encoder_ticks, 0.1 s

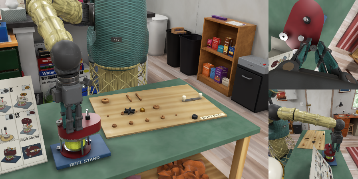R joints 110 12 46 52 -49 -75 -93, 994 -120 153, 0 0 -100, 87 49 0, 24. Torso joints 550. Camera 1755 49 631, -91 3 -42, 3 100 2
3300,2185,2576,2642,1486,1199,991,24,550

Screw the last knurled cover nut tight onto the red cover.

3300,2186,2576,2645,1486,1200,991,9,550
